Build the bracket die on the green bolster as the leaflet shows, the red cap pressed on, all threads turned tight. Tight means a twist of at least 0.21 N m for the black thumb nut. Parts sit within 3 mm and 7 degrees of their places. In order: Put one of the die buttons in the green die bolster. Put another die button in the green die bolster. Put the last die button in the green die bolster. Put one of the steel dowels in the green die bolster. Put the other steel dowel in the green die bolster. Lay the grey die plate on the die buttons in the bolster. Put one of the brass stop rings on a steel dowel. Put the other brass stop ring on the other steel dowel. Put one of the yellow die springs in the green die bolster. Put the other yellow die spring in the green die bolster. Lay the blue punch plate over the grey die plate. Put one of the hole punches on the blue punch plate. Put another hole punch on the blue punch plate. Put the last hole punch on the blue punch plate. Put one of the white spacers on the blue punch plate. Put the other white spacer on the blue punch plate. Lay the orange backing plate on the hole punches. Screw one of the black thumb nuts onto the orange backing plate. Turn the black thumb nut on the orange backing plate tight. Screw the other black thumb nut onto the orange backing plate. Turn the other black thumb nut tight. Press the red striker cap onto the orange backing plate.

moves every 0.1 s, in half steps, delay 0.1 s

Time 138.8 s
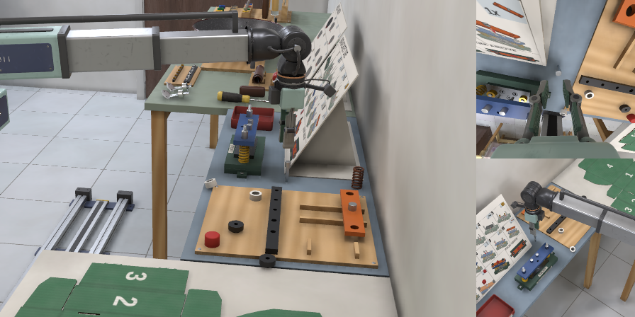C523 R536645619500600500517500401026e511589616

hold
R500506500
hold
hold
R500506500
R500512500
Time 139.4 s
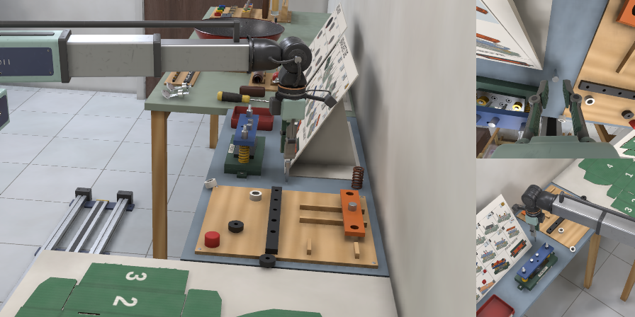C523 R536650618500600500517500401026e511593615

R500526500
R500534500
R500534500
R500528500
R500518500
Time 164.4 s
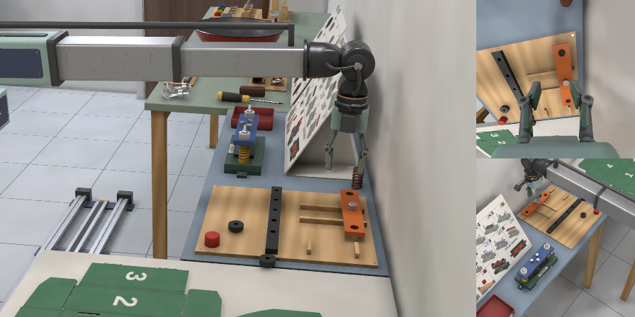C523 R565643577500600501598500480053e538586581

R521560459498482499500
R508540484
hold
hold
hold
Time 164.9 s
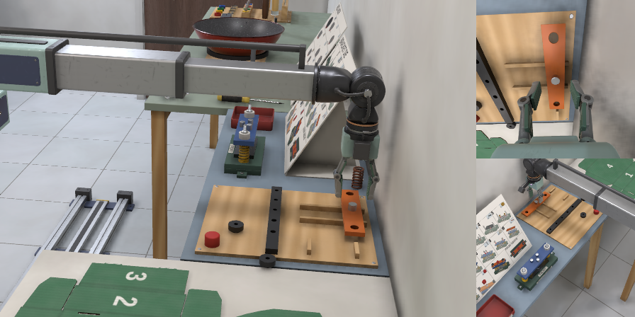C523 R568653570500600500600500491053e543596573

hold
R500508500
R500518500
R500536500
R500550500
R500550500
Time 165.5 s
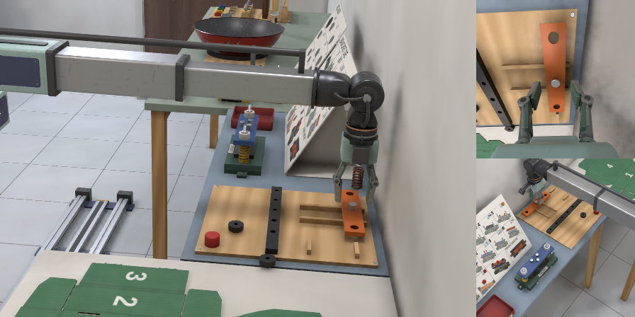C523 R568656570500600500600500491053e543598573

R500540500
R500526500
hold
hold
R500502500
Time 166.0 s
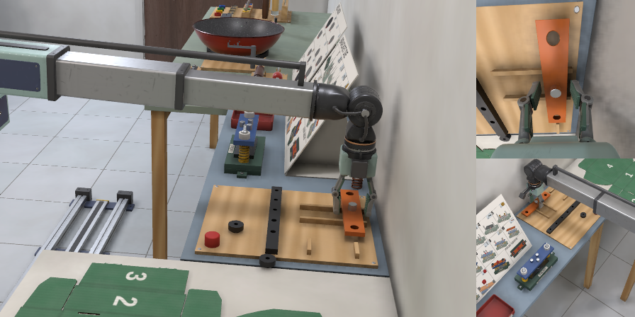C523 R568663570500600500600500491053e543604573

R500500500500500500473
hold
hold
hold
hold
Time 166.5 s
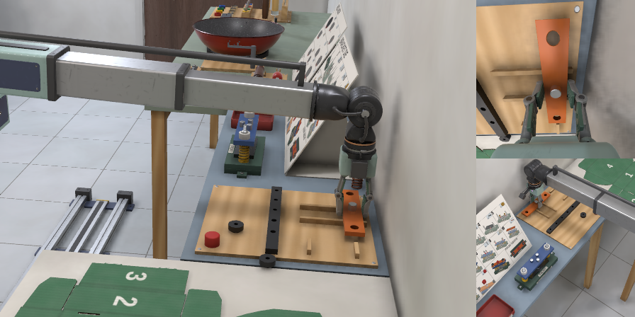C523 R568663570500600500600500491039e543605573

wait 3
R500488500
R500470500
R492440505
R478410512
R453396530
R428398548
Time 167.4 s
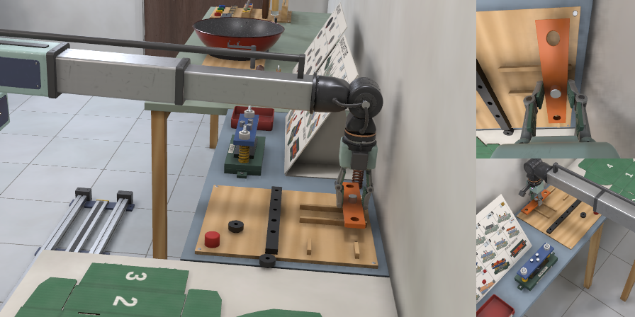C523 R567656570500600500600500491039e542599573

R408414565
R398430578
R394446588
R396454596
R398462604
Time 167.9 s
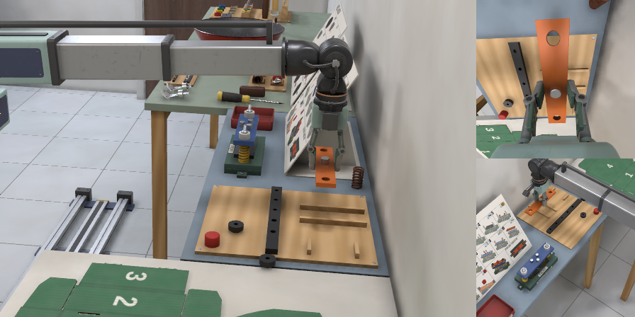C523 R551640582500600500600500491039e526585584

R404468610
R410472616
R415474619
R420480622
R425484625
